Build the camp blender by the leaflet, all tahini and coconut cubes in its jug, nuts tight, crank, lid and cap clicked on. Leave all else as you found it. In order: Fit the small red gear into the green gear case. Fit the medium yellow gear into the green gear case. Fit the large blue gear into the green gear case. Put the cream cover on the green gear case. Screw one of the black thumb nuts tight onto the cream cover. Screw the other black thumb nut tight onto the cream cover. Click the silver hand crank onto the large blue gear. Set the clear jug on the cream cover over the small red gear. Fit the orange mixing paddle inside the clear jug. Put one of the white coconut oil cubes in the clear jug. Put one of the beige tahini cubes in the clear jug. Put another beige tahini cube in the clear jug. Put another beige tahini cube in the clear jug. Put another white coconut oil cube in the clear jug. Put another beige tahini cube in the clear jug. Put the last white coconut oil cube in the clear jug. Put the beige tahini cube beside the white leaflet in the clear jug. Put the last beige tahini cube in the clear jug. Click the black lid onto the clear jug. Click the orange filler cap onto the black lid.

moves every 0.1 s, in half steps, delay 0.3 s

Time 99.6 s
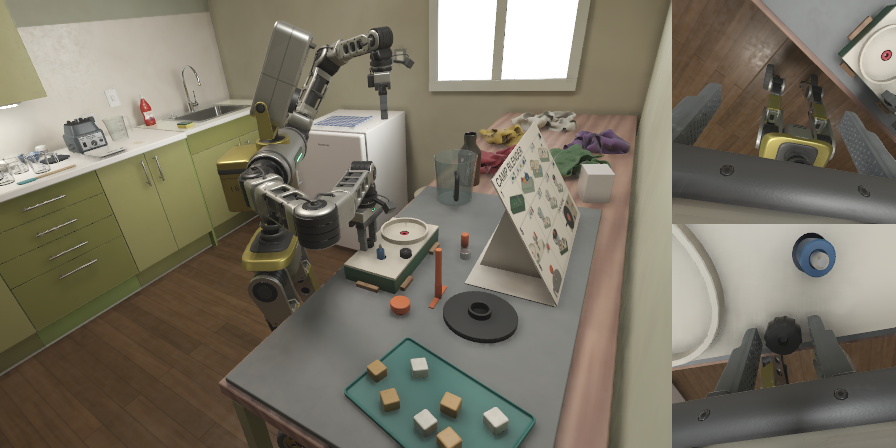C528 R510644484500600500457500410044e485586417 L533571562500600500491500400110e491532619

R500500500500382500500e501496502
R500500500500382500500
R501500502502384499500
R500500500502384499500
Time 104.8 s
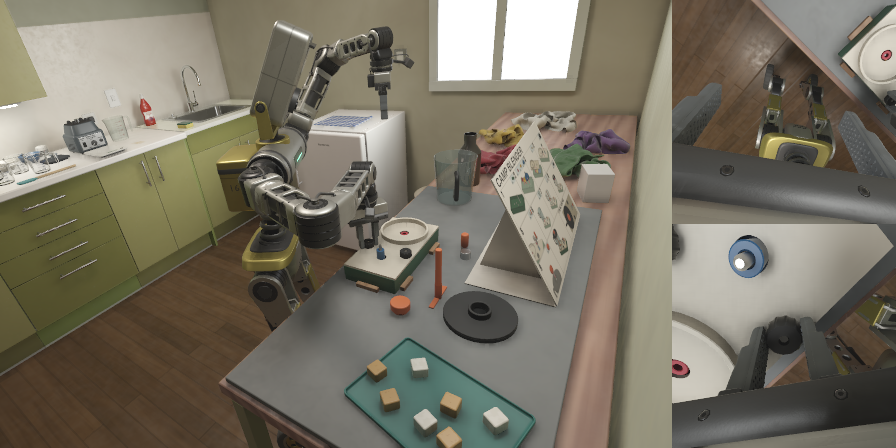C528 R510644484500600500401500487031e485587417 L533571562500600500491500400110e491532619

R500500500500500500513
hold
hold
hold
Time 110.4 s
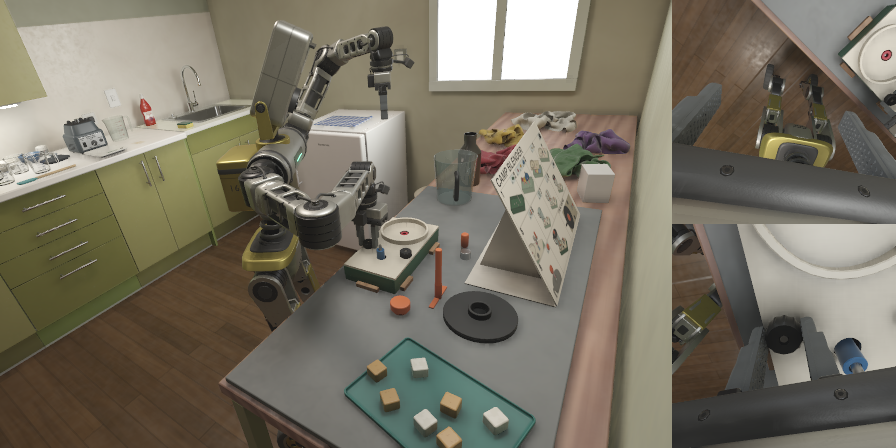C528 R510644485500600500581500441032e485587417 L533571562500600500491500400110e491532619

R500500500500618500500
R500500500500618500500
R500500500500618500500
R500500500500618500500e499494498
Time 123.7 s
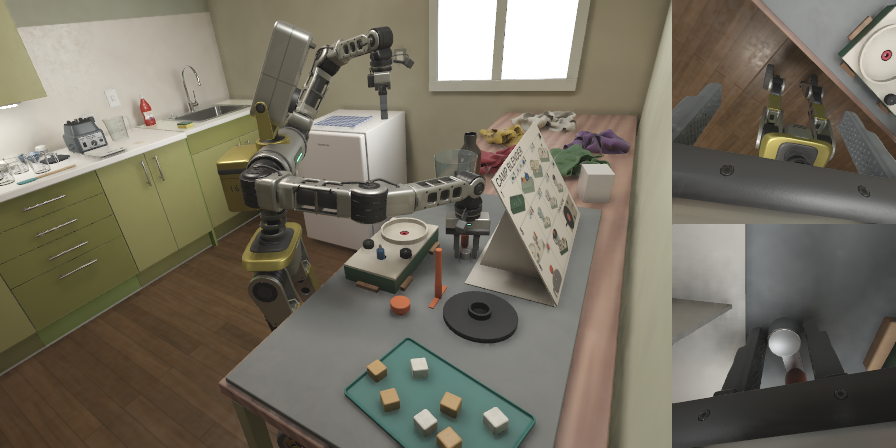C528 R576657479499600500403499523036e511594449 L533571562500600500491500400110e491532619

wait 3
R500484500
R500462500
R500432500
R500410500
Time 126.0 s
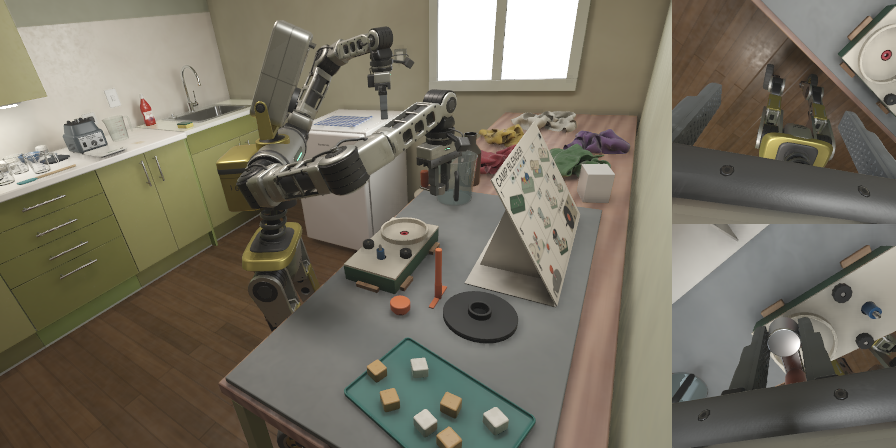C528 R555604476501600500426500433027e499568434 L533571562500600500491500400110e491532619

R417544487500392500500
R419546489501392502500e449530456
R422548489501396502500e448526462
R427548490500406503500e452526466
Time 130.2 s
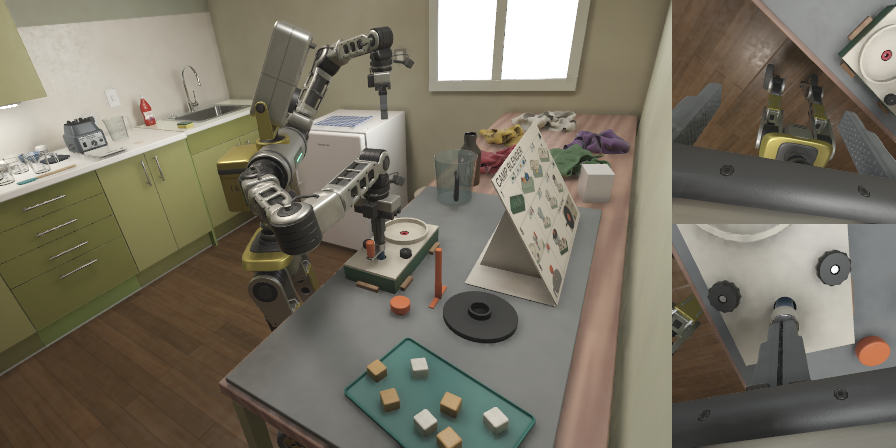C528 R517632469500600500582500442000e475585411 L533571562500600500491500400110e491532619

R500516500
R500512500
hold
hold
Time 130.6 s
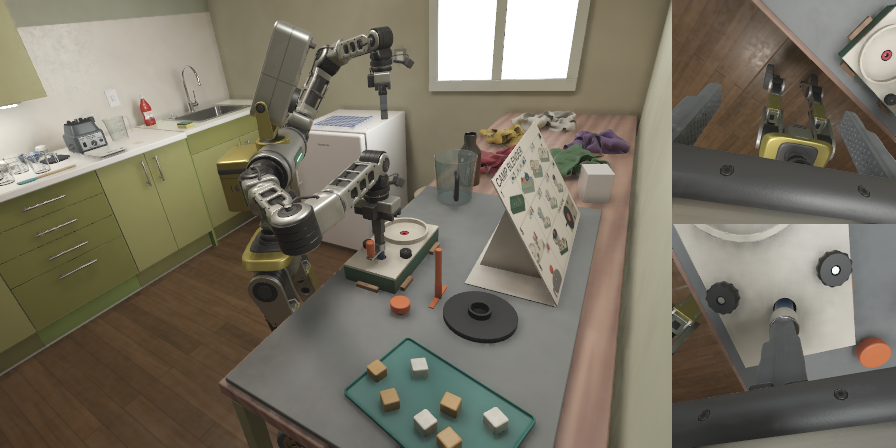C528 R517633470500600500582500442000e475585411 L533571562500600500491500400110e491532619

R500516500
R500522500
R500528500
R500534500
R500540500
R500544500
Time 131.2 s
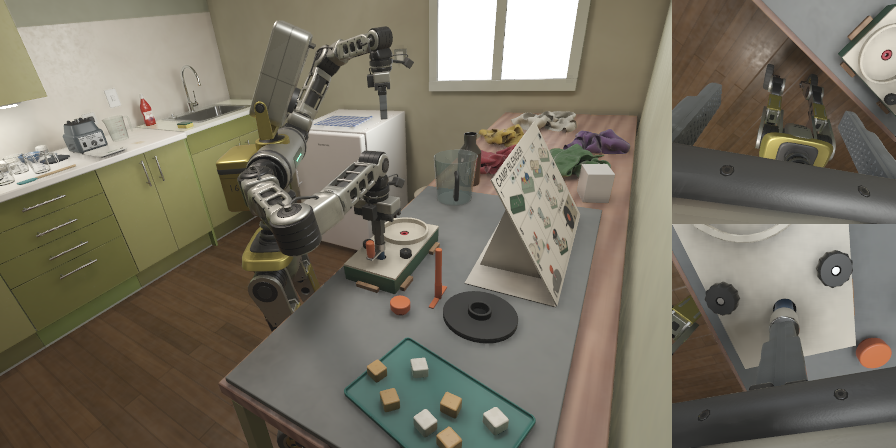C528 R517633470501600500582499442000e475586411 L532571563500600500491500400110e491532619

R500546500
hold
hold
R500534500
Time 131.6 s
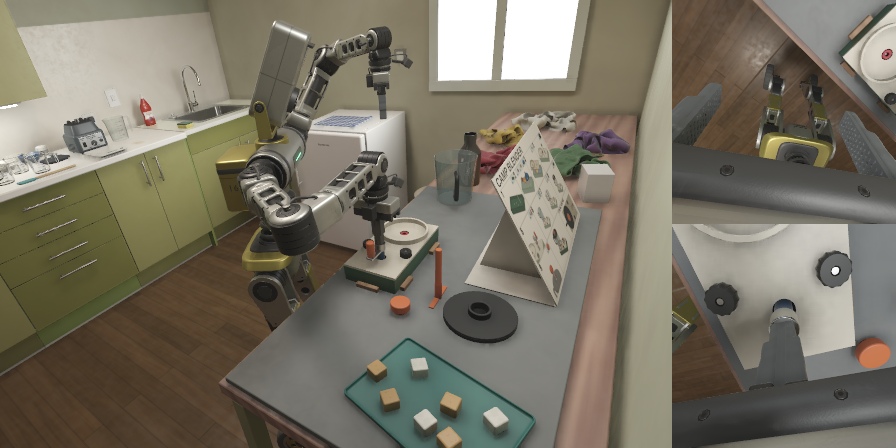C528 R517633470502600500582498442000e475586411 L532571563501600500491500400110e491532619

R500522500
R500512500
R500500500e501494502
R502490499e501490502
R505480496e497486500
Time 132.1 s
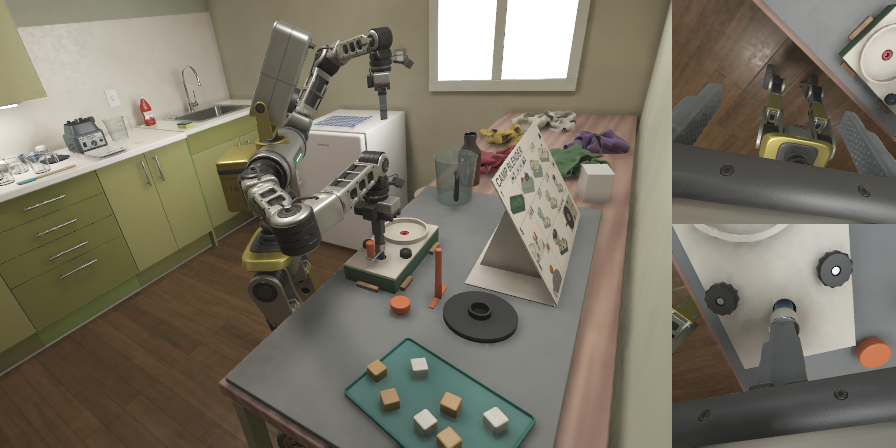C528 R517633470501600500582499442000e475586411 L533571563500600500491500400110e491532619

R515474486
R529472473
R547488456
R557506449
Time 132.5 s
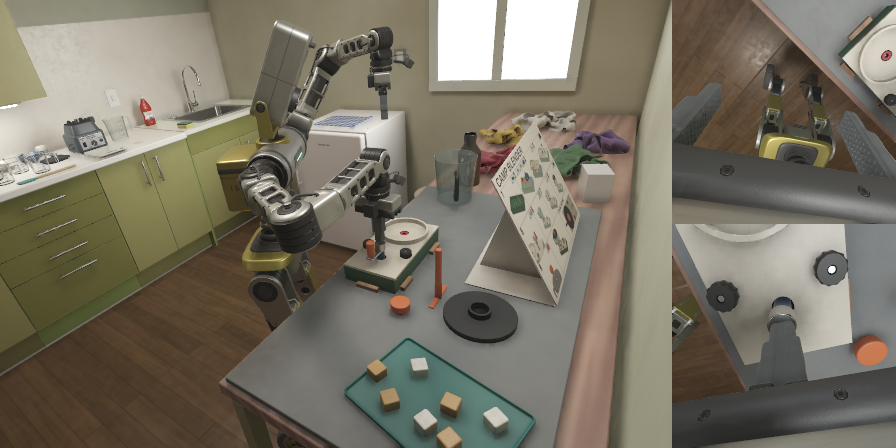C528 R518630468500600500582500442000e475584411 L533571563500600500491500400110e491532619

R550514457
R534514472
R515508486
hold
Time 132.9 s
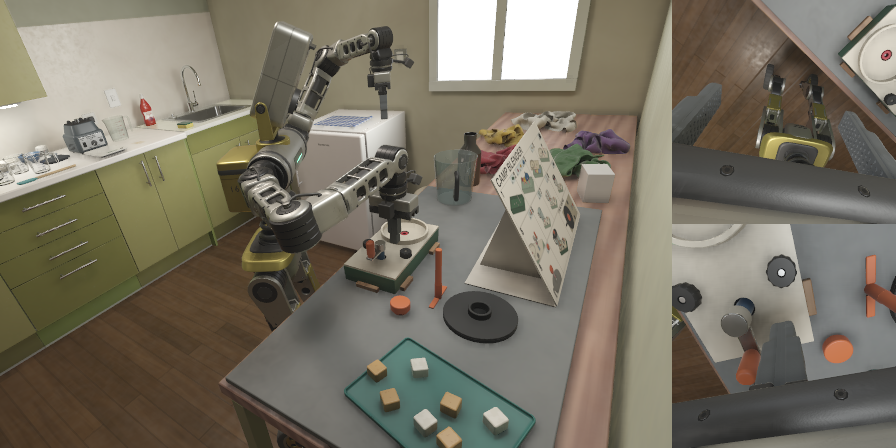C528 R528629460500600500582500442000e475584411 L533571562500600500491500400110e491532619

hold
R500502500
hold
hold
hold
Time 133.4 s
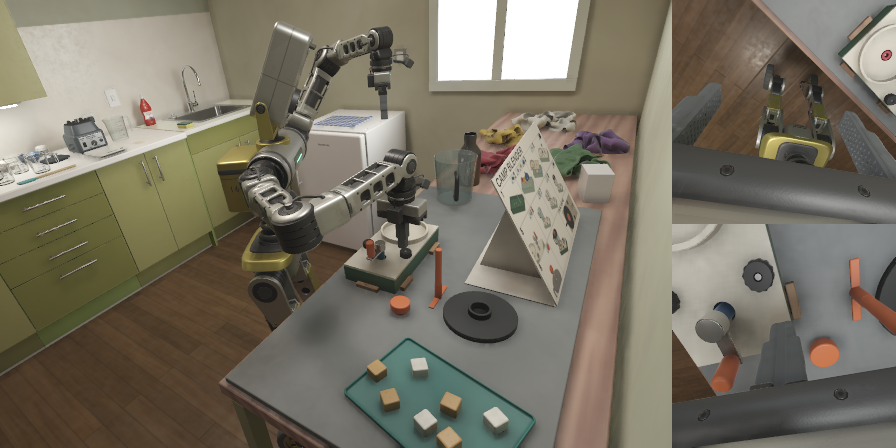C528 R531630457500600500582500442000e475585411 L533571562500600500491500400110e491532619

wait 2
B500500495
B500500481
B500500463
R498502497 L500500497 B500500449
L499500496 B500500443
B500500446
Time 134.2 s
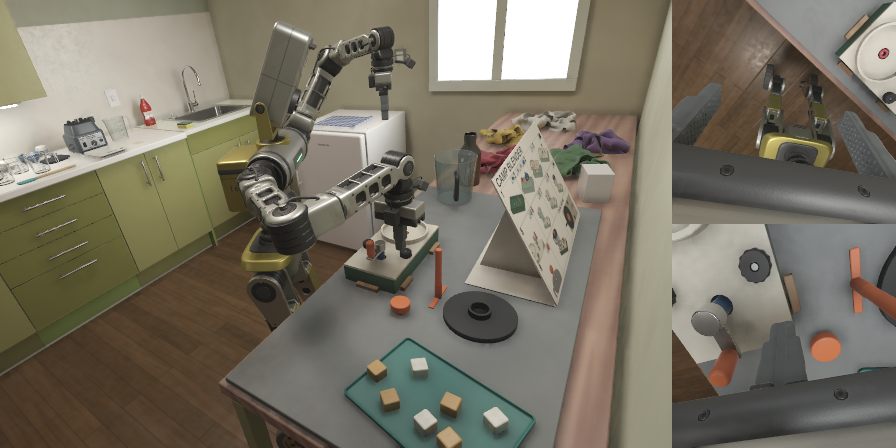C528 R526630452500600500578500438000e468585409 L534571557500600500485500401110e495532616

B500500458
B500500476
R501500502
R502500503 L501500504
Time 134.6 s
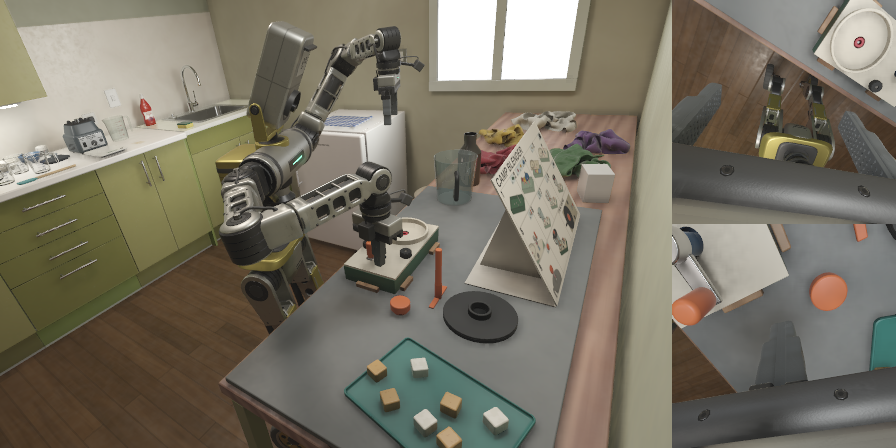C528 R513630439500600500569500427000e452585406 L536571542500600500471500404110e505532607

hold
hold
hold
L513510500504486499460
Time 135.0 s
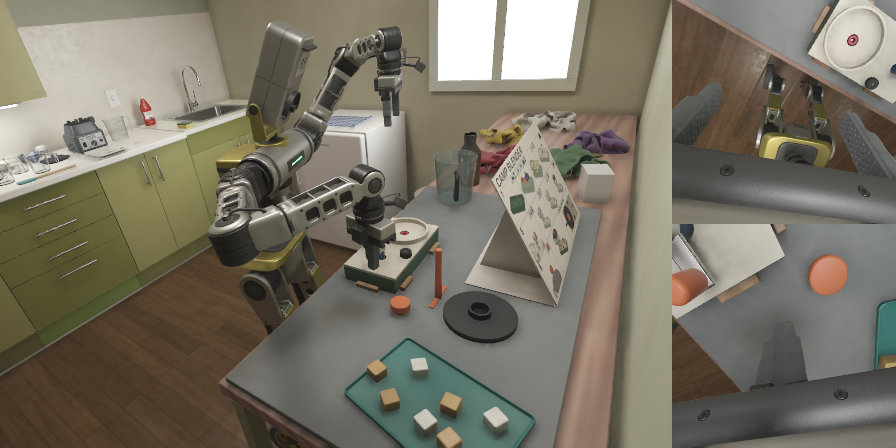C528 R511630438500600500567500426000e447585406 L536571540500600500469500405110e508532605

L531522501508470497460
L554538499515450493460
L574554499520430490472e515496441
L586568500522418486500e526506432
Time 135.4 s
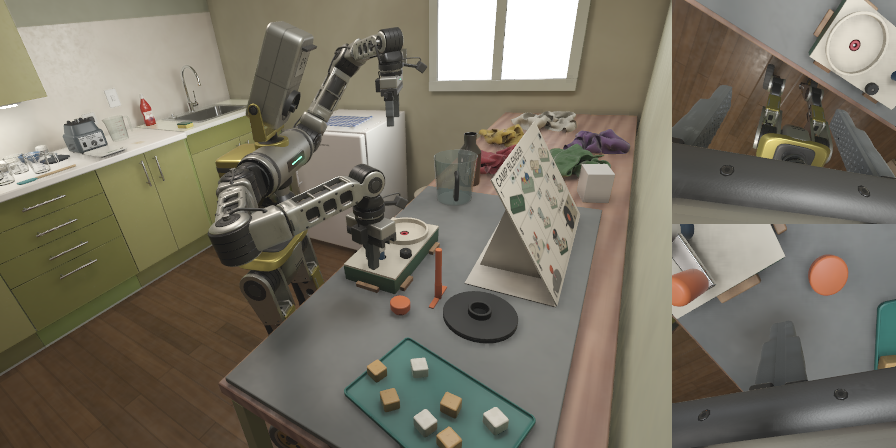C528 R511630438500600500567500426000e447585406 L540573540501600503479503402070e509532603

L588574500523416480500e541524431
L588580500522418476500e550540434
L587584499521420474500e555556438
L586586500520422470500e557568439
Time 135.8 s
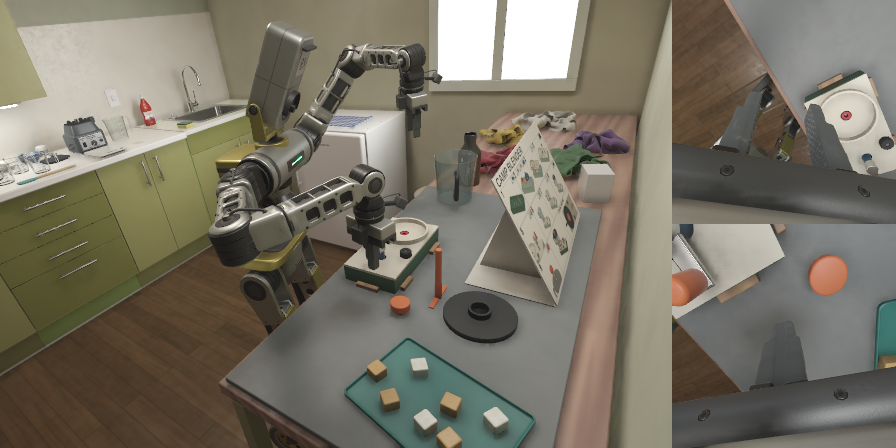C528 R511630438500600500567500425000e447585406 L554585540504598518529516406042e512532593

L581588501517426467500e551574438
L576588500516434465500e542576440
L567582499516442468500e535580441
L552562498511456474500e526570455
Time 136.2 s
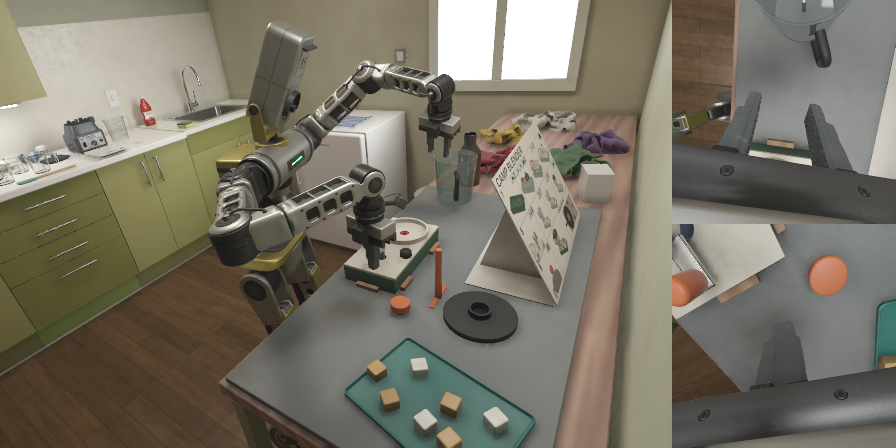C528 R511630438500600500567500426000e447585406 L573603540507593536579517442042e524544579

L533542500507472482500e517552472
L516520501503486490500e507528487
hold
hold
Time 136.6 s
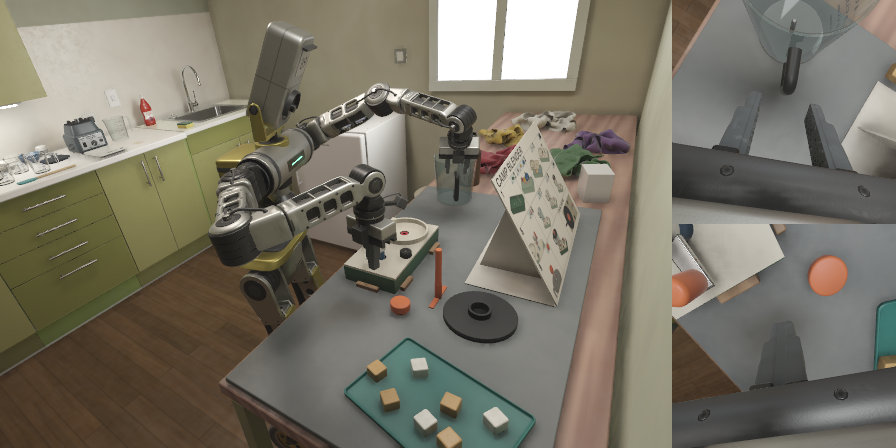C528 R511630438500600500567500426000e447585406 L586618540509587548597502478042e531560566

hold
L499512506
L498524511500502500500
L500536520
L501542524
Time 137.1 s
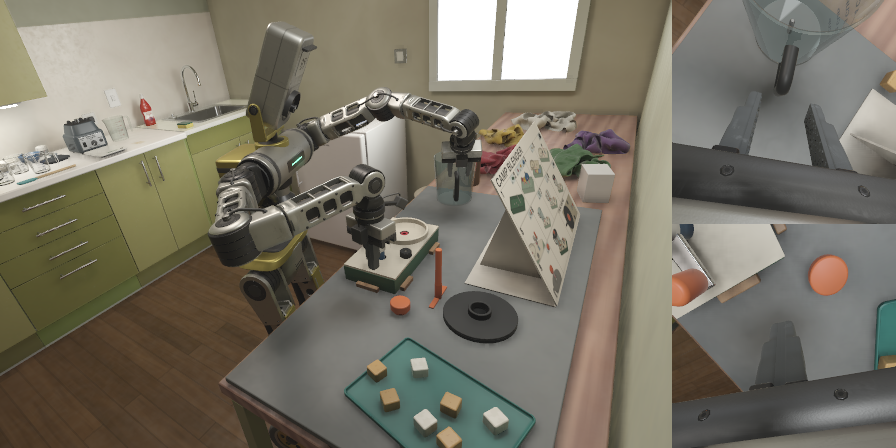C528 R511630438500600500567500425000e447585406 L587620540509587549598500481042e532564565

L502546526
L505544524e513526527
L505536519
L504526515
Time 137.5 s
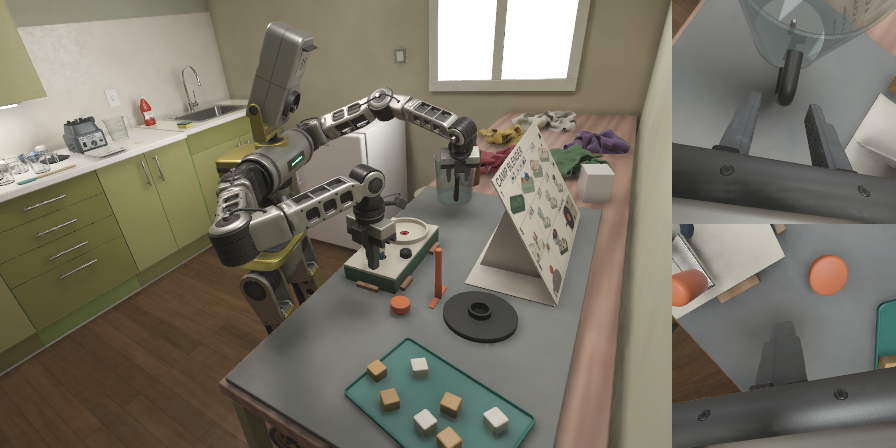C528 R511630438500600500567500426000e447585406 L587628544510586549598500480042e534566570

L500512507
L500504503
hold
L500500500500500500460
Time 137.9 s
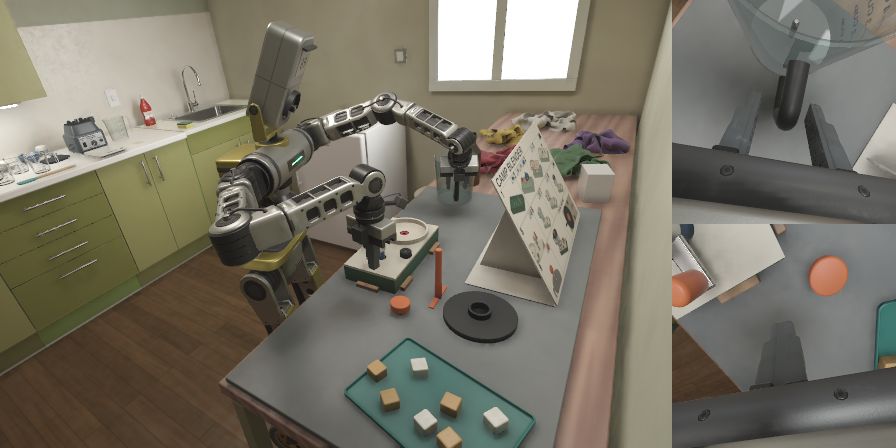C528 R511630438500600500567500426000e447585406 L588635548510587549598500480042e536569573

L500500500500500500460
L500500500500500500470
hold
hold
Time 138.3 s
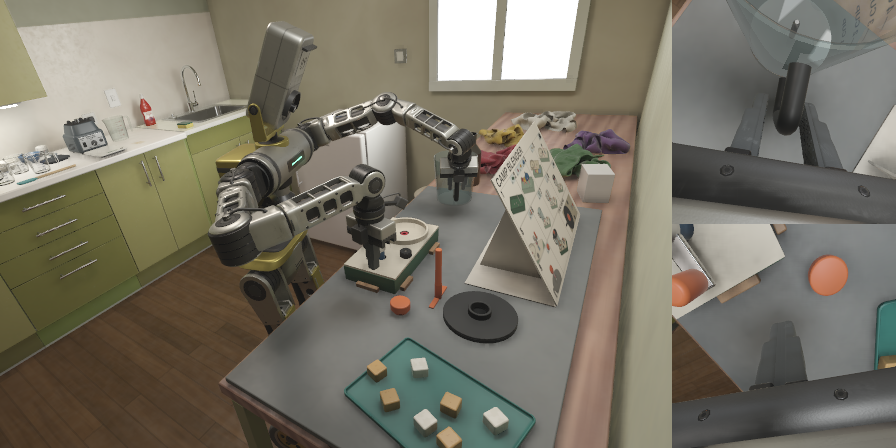C528 R511630438500600500567500426000e447585406 L588635548510587549598500480015e536569574

hold
L500488500
L499476498497498500500
L494460495494486495500
L484452489490472490500
L477450483483454485500
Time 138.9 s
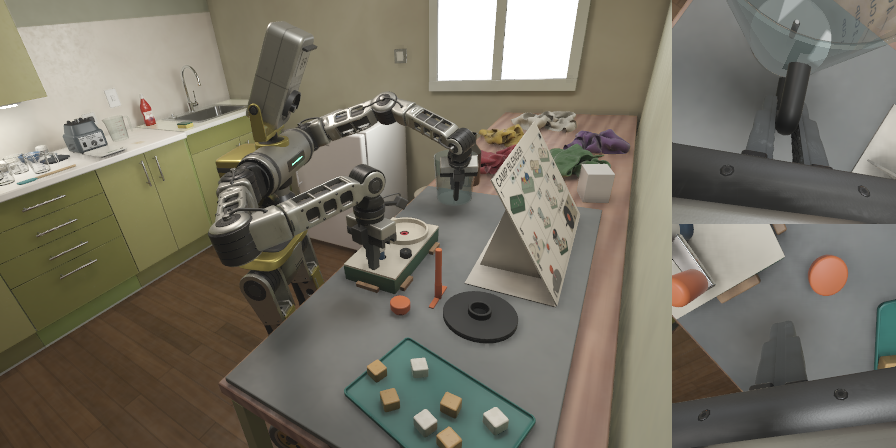C528 R511630438500600500567500426000e447585406 L588633548510587548598500481015e536568574

L469454479477438483500
L466458475474430482500
L465458474473426485500
L464458472474424489500
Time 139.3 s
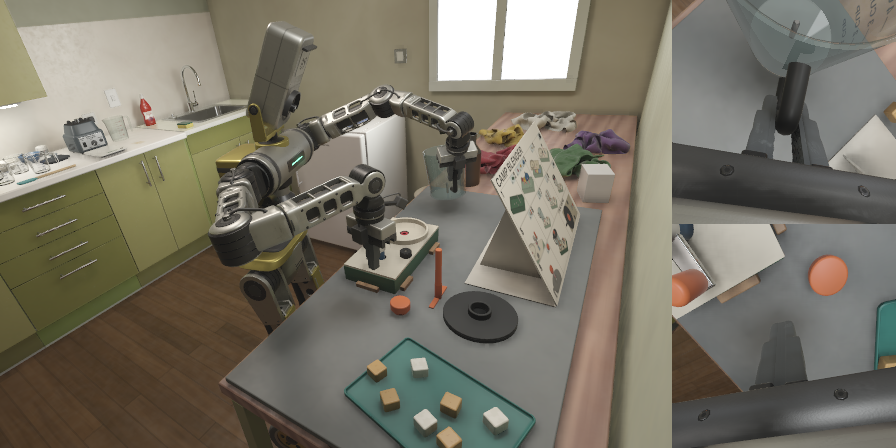C528 R511630438500600500567500425000e447585406 L584624545505592540599491508015e535564577

L464458472478424494500e485472524
L465458474480424497500
L465458474481422502500
L463458475482422506500
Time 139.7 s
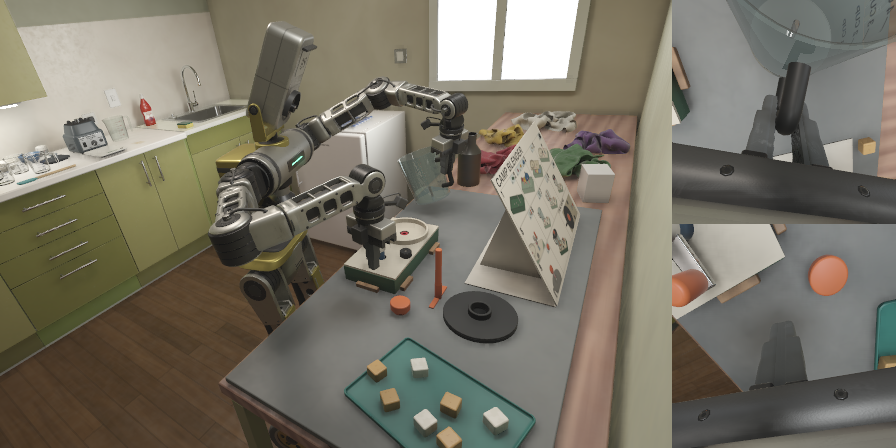C528 R511630438500600500567500426000e447585406 L575614539496598518573491568015e532557585

L462460474484422509500
L464466472485422514500
L464476472486422518500e487484523
L465494474489422521500
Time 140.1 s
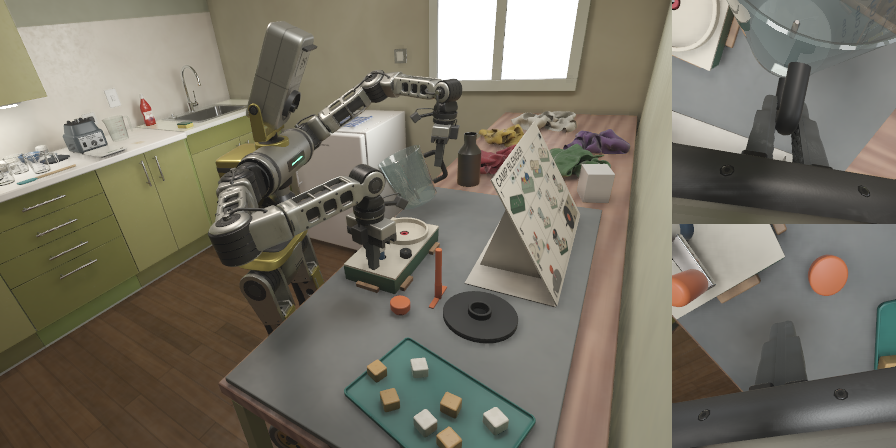C528 R511630438500600500567500426000e447585406 L569607534489599501530503595015e530553589

L465510474489424526500
L463526475490424530500
L465534477491426532500
L467540477494436532500
